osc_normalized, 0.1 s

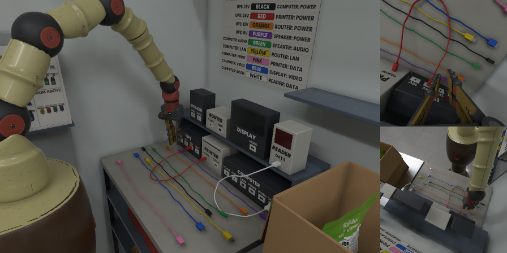R 659 265 88, 11 6 -99, -50 87 -1, 17. Base. Camera 85 -756 660, 50 77 -40, 84 -54 0

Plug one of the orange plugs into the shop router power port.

[-0.004, 0.036, 0.001, -0.004, 0.009, 0.165, 0.74, 0.000, 0.000, 0.000]
